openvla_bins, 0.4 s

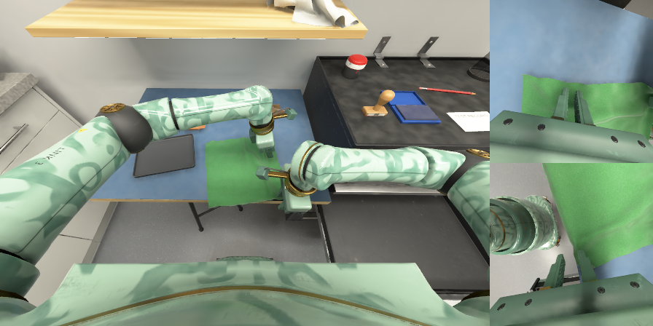R 107 109 473, -10 51 85, -1 -86 51, 26. L 87 -38 572, 28 54 79, -1 83 -56, 13. Base. Head 0 58. Camera 1301, 0 -53 -85

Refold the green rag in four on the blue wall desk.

131 133 125 126 131 128 60 128 128 128 128 128 128 31 128 128 128 128 128
